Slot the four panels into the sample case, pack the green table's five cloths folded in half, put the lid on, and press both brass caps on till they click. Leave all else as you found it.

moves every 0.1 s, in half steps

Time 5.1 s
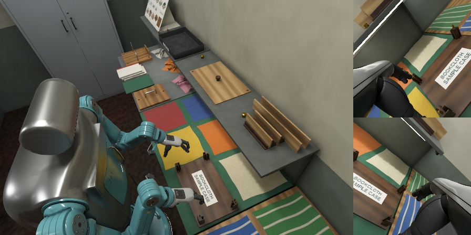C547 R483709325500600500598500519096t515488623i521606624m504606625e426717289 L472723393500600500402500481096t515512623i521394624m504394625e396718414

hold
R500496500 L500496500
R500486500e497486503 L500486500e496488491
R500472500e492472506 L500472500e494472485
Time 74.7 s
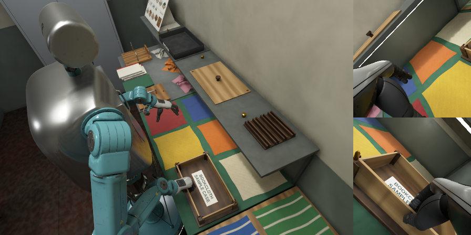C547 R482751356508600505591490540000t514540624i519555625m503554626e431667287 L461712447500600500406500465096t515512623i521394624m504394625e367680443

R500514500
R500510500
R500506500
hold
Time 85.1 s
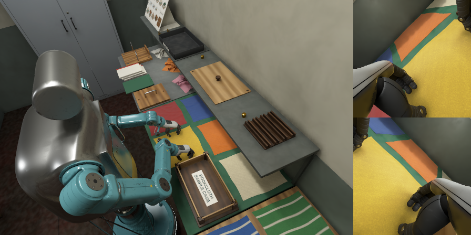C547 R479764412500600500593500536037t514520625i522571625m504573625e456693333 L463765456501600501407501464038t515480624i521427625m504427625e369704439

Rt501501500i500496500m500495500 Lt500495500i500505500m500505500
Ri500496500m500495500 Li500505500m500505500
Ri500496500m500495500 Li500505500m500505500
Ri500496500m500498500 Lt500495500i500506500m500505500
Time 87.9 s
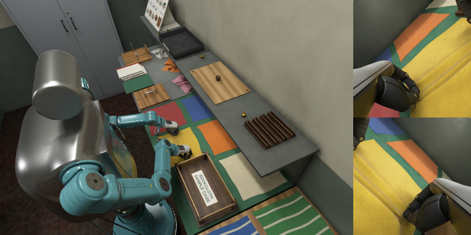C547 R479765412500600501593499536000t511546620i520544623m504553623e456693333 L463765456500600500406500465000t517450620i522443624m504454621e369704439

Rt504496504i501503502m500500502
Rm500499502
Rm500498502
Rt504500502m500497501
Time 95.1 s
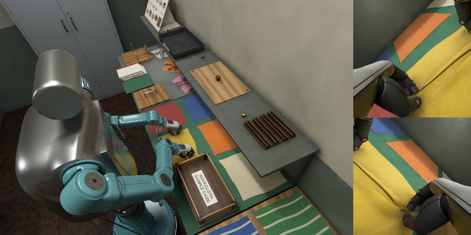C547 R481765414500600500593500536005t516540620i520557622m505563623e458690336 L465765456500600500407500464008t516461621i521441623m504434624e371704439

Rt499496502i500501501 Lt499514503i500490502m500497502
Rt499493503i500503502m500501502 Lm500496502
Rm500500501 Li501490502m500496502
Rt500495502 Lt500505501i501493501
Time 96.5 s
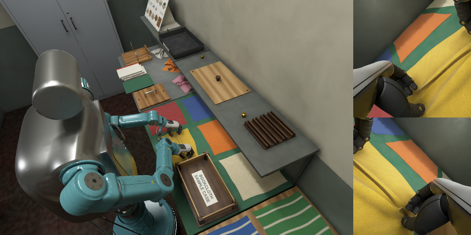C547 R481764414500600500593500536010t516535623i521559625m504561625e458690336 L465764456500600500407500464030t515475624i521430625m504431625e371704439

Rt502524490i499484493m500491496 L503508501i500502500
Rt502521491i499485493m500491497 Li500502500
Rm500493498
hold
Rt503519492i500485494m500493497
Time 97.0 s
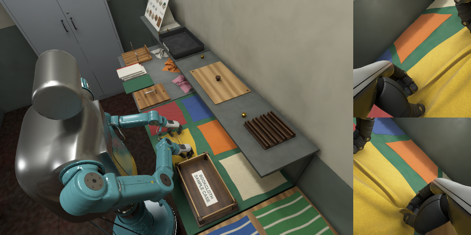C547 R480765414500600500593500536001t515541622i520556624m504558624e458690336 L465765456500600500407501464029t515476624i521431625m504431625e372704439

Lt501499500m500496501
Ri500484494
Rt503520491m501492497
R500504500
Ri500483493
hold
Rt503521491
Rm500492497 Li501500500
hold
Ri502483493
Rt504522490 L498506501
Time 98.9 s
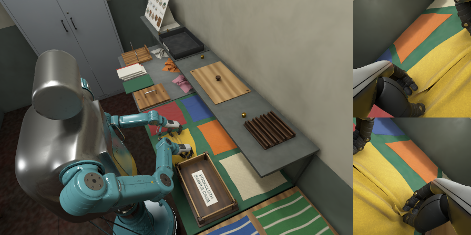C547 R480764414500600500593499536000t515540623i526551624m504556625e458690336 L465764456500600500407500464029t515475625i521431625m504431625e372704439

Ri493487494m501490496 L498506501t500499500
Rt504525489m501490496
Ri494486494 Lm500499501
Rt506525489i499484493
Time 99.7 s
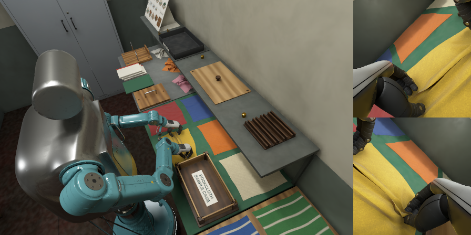C547 R480764414500600501593500536000t511539623i519551624m505556625e458690336 L465764456500600501407501464029t515475625i521432625m504431626e372704439

hold
Lt500501500
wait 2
Li501499500m499499501
Lt501493501i501507501m499508500
Lt501487500i501511498m500512496
Lt501486499i500512497m500512496
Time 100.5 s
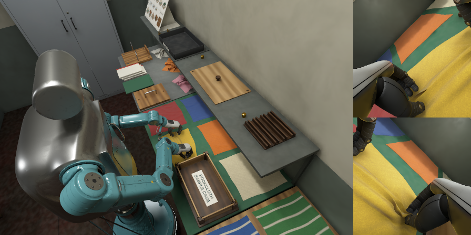C547 R480764414500600501593500536000t510539623i517551624m505556625e458690336 L466764457501600501407501464019t516470625i522435626m504436625e372704439

Lt502483497i499514496m501512495
Lt502482496i499511497m500510496
Lt502481494i499510497m500510496
Lt502478492i499510496
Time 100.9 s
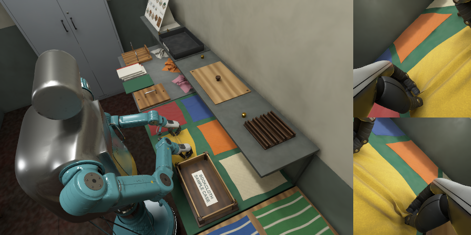C547 R480764414500600501593500536000t510539623i517551624m505556625e458690336 L465764456500600500407500464002t516463625i521445624m504448621e371704439

Lt501477491
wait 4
L499504503
R505502496 L499502503
R505498496 L499498503
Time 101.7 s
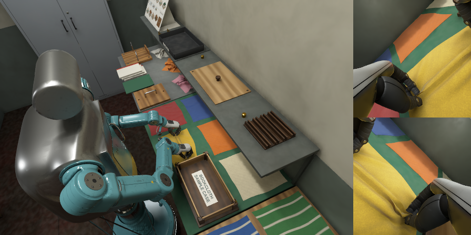C547 R480764414500600500593500536000t510539623i517551624m505556625e458690336 L465764456500600500407500464000t515462625i521445624m504448621e371704439

R506494498 L498492501
R504488498 L498488501
R502484499 L498486501
R500482500 L501482502
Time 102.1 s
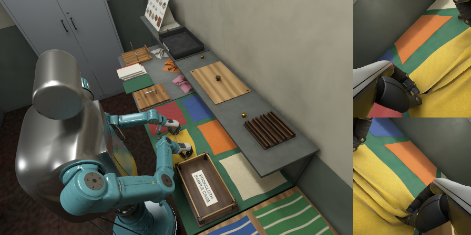C547 R481762414500600500593500536000t510539623i517551624m505556625e459690335 L465762456500600500407500464000t516460624i521445623m504448621e371704439

R500480500 L501480502
R502478499 L500478500
R502474499 L500474500
R500474500 L498474501
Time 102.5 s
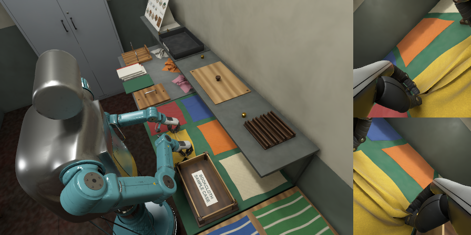C547 R481756414500600500593500536000t510539623i517551624m505556625e461689333 L465756456500600500407500464000t516460624i521445623m504448621e370704440

R498484501 L499484503
hold
Lt502479492
hold
L502498499
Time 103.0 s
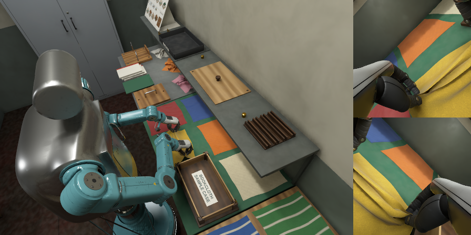C547 R481755414500600500593500536000t510539623i517551624m505556625e462689333 L465755456500600500407500464000t516460624i521445623m504448621e370704441

R502490499 L502488499
R502476499 L500478500
R502462499 L501464502
R503454501e520486496 L503454501
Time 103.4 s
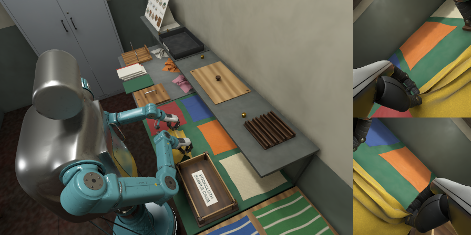C547 R481749414500600500593500536000t510539623i517551624m505556625e463688332 L465749456500600500407500464000t516460625i521445623m504448621e370703441

R503446501e523482499 L503444501
R503442501 L503442501
R506440498 L504440498
R507440495499500498500 L507440497499500498500
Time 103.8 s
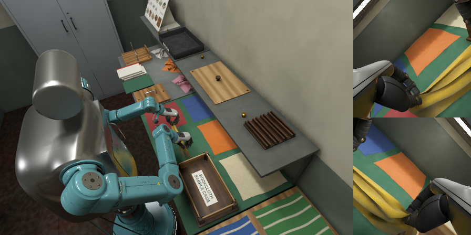C547 R482736414501600500593499536000t510539623i517551624m505556625e468685331 L466736456500600500407500464000t516460625i521445623m504448621e372703444

R510442494501500497500 L511442495500500496500
R513444490501500497500 L511444491502500495500
R516444487502500495500 L516444487502500495500
R520446485501502493500e525480487 L520446485502500495500
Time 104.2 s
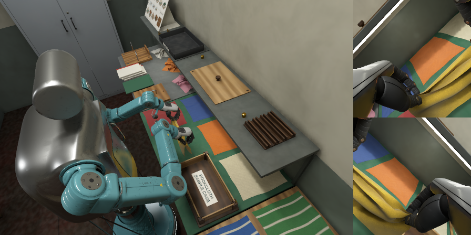C547 R485724411504600502593496536000t510539623i517551624m505556625e472682329 L469724454504600501407504464000t516460625i521445623m504448621e376703445

R518452486501500493500 L518452486502500495500
R516458487502500495500 L514458488502500495500
R511468489 L511468489
R508478492501500497500 L508478492501500497500
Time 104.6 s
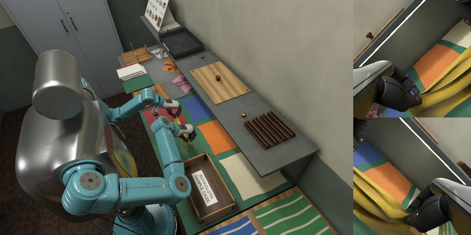C547 R488716409507600503593492535000t510539623i517551624m505556625e476679327 L472716451507600503407508464000t516460625i521445624m504448621e381703444

R505490496 L506488498
R502496499499500498500
hold
hold
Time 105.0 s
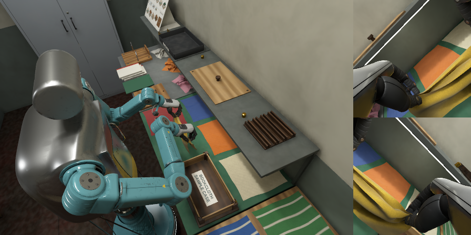C547 R488715409508600503593491535000t510539623i517551624m505556625e476679327 L473715451508600503407509464000t516460625i521445624m504448621e382703444

hold
hold
hold
R501500502
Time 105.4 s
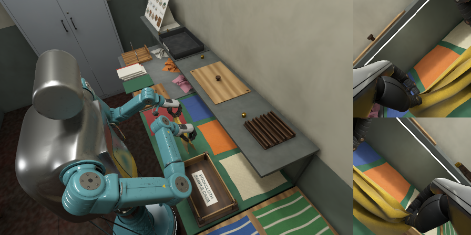C547 R488715409508600503593491535000t510539623i517551624m505556625e476679327 L473715451508600503407509464000t516460625i521445624m504448621e382703444

hold
hold
hold
hold
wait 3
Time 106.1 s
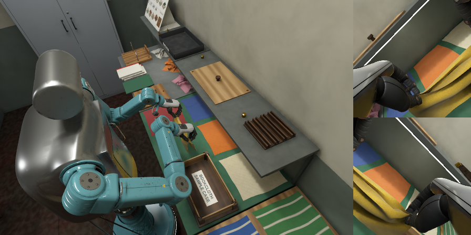C547 R489715409508600503593491535000t510539623i517551624m505556625e476678327 L473715451508600503407509464000t516460624i521445624m504448621e382703444

R505500485 L505500485
R511500469 L511500469
R519502451 L519500451
R522502439e516496439 L523500441
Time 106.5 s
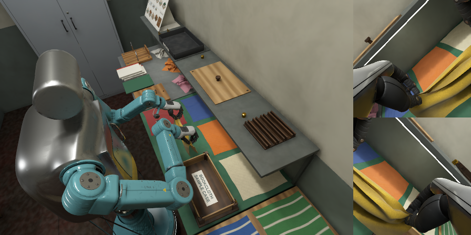C547 R491715403508600503593491535000t510539623i517551624m505556625e477679321 L475715445508600503407508464000t516460624i521445624m504448621e384704441

R525500431e517492428 L525498431e531500487
R527500426 L527498426e535492505
R527500424 L527500424e540490512
R527500424 L527500424e544488507
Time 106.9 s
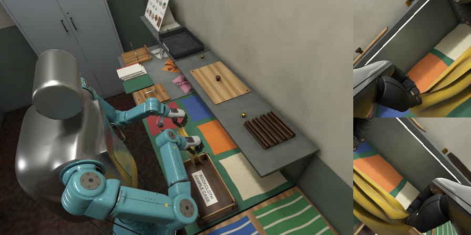C547 R496715387508600503593491535000t510539623i517551624m505556625e480677304 L480715430508600503407509464000t516460624i521445624m504448621e392703440

R527500424 L527500424e549488503
R527500426 L527500424e554484499
R527500424 L527500424e552486489
R528500423 L527500426e548490469
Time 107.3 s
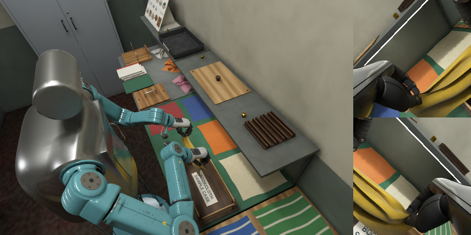C547 R502715371509600503593491535000t510539623i517551624m505556625e479673287 L486715413508600503407509464000t516460624i521445624m504448621e403700439

R528502423 L527500424
R527502424 L524502423
R518508423499500503500 L518508423
R505518424498500505500 L506516426499500503500e525492461
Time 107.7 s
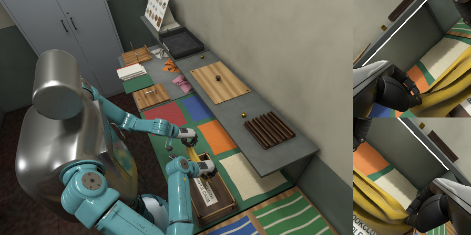C547 R507716355508600503593492535000t510539623i517551624m505556625e475667271 L491716397508600503407508464000t516460624i521445624m504448621e411699428

R487532434498500505500 L488530436498500505500e515494483
R473542446499500507500 L473542446497502508500e505498496
R466544460497500508500 L465546458497502508500e496502502
R467540468497500508500 L466540471496500506500e488506498
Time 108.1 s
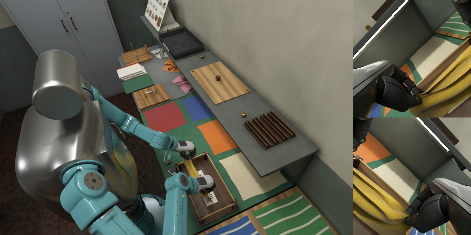C547 R502724342503600501593497535000t510539623i517551624m505556625e469664261 L486724385503600502406503465000t516460624i521445624m504448621e412698426

R473532477498500505500 L474532479498500505500
R482526484499500503500 L481526486498500505500
R495534493499500503500 L495532493
R507546501 L507544501
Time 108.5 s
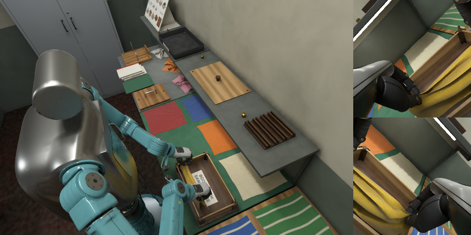C547 R498731339500600500594500535000t510539623i517551624m505556625e467665259 L482731381500600500407500464000t516460625i521445624m504448621e410699424

R518550508 L519550509
R529546512 L529548512
R537542515501500497500 L537542515501500497500
R541538515502500495500e511516526 L541538515500500496500
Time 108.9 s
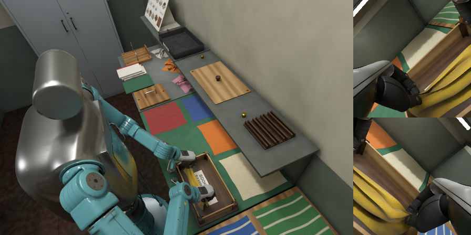C547 R504741341500600500594500535000t510539623i517551624m505556625e467670263 L488741384500600501407500464000t516460625i521445624m504448621e410699424

R543536515 L544536516501500493500e525488507
R544536516502500495500 L544536516e535480516
R539538516502500495500 L541538515502500495500e537478515
R536538513502500495500 L537536515e534478508
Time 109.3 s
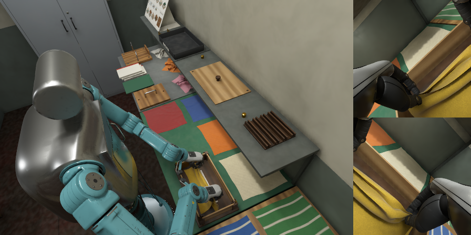C547 R513749345503600501593496535000t510539623i517551624m505556625e470674269 L497749387504600502407504464000t516460625i521445624m504448621e417695426

R532536510502500495500 L531536511500500496500e528480504
R525534509502500495500 L526534511501500493500e524482501
R520530507502500495500 L521530509e519486499
R515524505 L513522505500502496500e514490496
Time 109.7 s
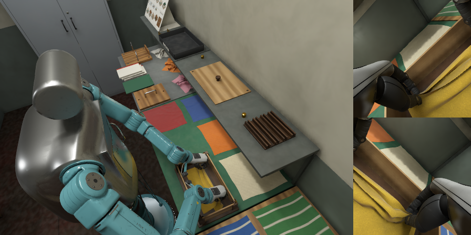C547 R519757347507600503593493535000t510539623i517551624m505556625e470678275 L503757389507600503407507464000t516460625i521445624m504448621e422692426

R508512503501500497500 L507512501e506496498
L503504501
R500500500
hold
R499498498 L500498500
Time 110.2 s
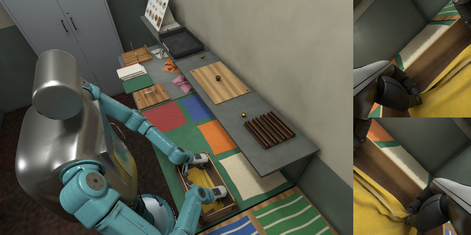C547 R520758347508600503593492535000t510539623i517551624m505556625e469679276 L504758390508600503407509465000t516460624i521445624m504448621e423691425

R497488499 L497488499e506494510
R495476498 L495474498e510490520
R492460497 L490460498e508492525
R488448496 L488450496e504494524
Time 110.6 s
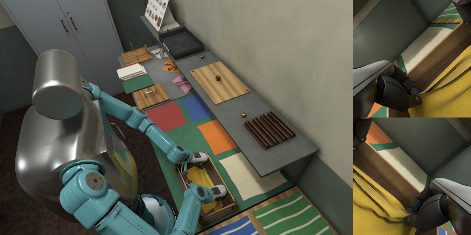C547 R519753347508600503593491535000t510539623i517551624m505556625e470677273 L503753389508600503407509465000t516460624i521445624m504448621e424690429

R489440494499500498500 L488442496502498499500e503494523
R491438495501500497500 L492436497
R497436499501500497500 L497434499501500497500
R503434501502500495500 L501434502502500495500
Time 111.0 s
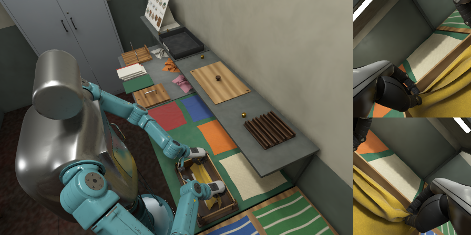C547 R517740346510599504593489535000t510539623i517551624m505556625e470671268 L501740388510599503407510465000t516460624i521445624m504448621e425688434

R505434502503500492500 L503436503503500492500
R506434504503500492500 L508434503503500492500
R508434503503500492500 L510434502503500492500
R512438504502500490500 L513438505505500491500e519480509
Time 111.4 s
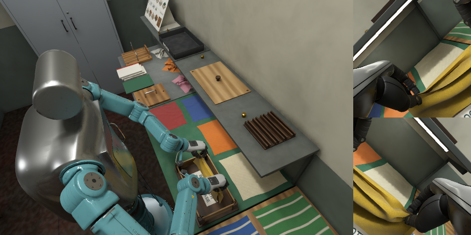C547 R518725347516599506592483535000t510539623i517551624m505556625e471667265 L503725389516599505408517465000t516460624i521445624m504448621e427686436

R525446509504500488500 L524448510506500489500e521478509
R539460516505500487500 L538460514505500487500e518480506
R552478520505498487500 L552478520505500485500e515484500
R557494522506498484500 L558494524506500484500e514486496
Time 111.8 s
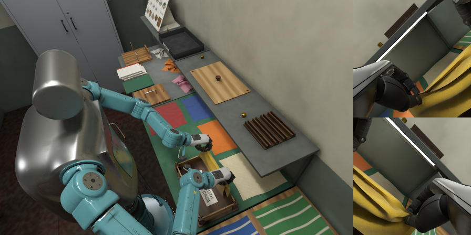C547 R527717350525596509590474534000t510539623i517551624m505556625e473665266 L511717392525596509410527466000t516460624i521445624m504448621e431682437

R559506523505500485500 L558506524505500487500e512488493
R554516521504500490500 L554516521504500490500e511490491
R539534516503500497500 L540536513500500496500
R523552508499500503500e506514526 L523552508499500503500
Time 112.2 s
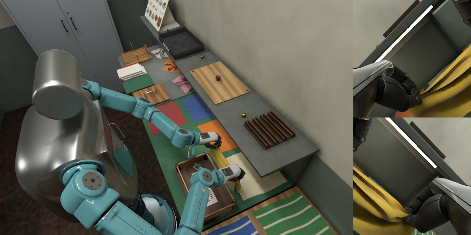C547 R538720354531594512588467533000t510539623i517551624m505556625e475669272 L522720396531594512412533466000t516460624i521445624m504448621e433680435

R510558502497500508500 L510556504497500508500
R505550502498500510500 L503552501496500510500
R500540500497500508500 L500540500497500508500e503500492
R497528499496500506500 L497530499498502505500e506496498
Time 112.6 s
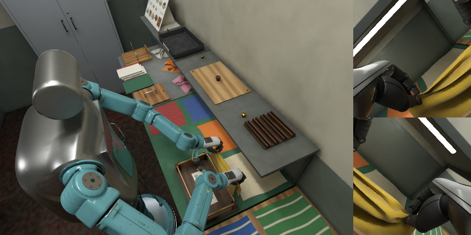C547 R539731355525596510590473534000t510539623i517551624m505556625e476672277 L523731397525596510410527466000t516460624i521445624m504448621e434680431

R484528494497500508500 L485528495497500508500e502496504
R469530489496500510500 L469532489495500513500e495504504
R456532484495500515500 L458530483494500516500e489512505
R450530480494500518500 L451528481494500516500e485514506
